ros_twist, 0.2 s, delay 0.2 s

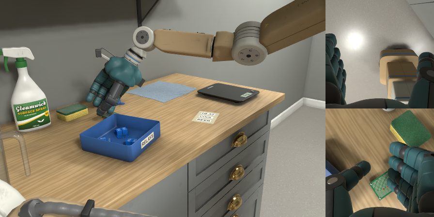R 726 -539 60, 60 12 -79, 22 -98 2, 36, tips 0 -33 180, 43 29 183, 14 29 183, -14 29 183, -43 29 183. L 654 241 -12, 0 0 -100, 0 -100 0, 156, tips 0 97 180, 43 -93 183, 14 -93 183, -14 -93 183, -43 -93 183. Camera 533 357 382, -2 -93 -36, -100 3 -3

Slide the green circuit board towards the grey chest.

right_twist: {linear: {x: -0.133, y: -0.010, z: 0.005}, angular: {x: -0.02, y: 0.00, z: 0.05}}
right_gripper: {position: 0.036}
right_thumb: {thumb_x: 0.000, thumb_y: 0.000, thumb_z: 0.000}
right_index: {index_x: 0.000, index_y: 0.000, index_z: 0.000}
right_middle: {middle_x: 0.000, middle_y: 0.000, middle_z: 0.000}
right_ring: {ring_x: 0.000, ring_y: 0.000, ring_z: 0.000}
right_little: {little_x: 0.000, little_y: 0.000, little_z: 0.000}
left_twist: {linear: {x: 0.000, y: 0.001, z: 0.000}, angular: {x: 0.00, y: 0.00, z: 0.00}}
left_gripper: {position: 0.156}
left_thumb: {thumb_x: 0.000, thumb_y: 0.000, thumb_z: 0.000}
left_index: {index_x: 0.000, index_y: 0.000, index_z: 0.000}
left_middle: {middle_x: 0.000, middle_y: 0.000, middle_z: 0.000}
left_ring: {ring_x: 0.000, ring_y: 0.000, ring_z: 0.000}
left_little: {little_x: 0.000, little_y: 0.000, little_z: 0.000}
